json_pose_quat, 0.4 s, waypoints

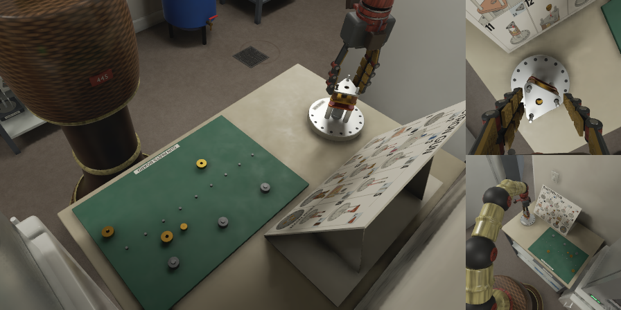R 653 422 135, -1 -1 -100, -47 -88 1, 66. Base. Camera 935 -236 666, -45 44 -78, 68 73 2
{"arm": {"position": [0.653, 0.422, 0.135], "rotation": [0.004, 0.970, -0.242, -0.002], "gripper": 0.066}, "base": [0.000, 0.000, 0.000]}

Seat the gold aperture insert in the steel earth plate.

{"arm": {"position": [0.654, 0.423, 0.147]}}
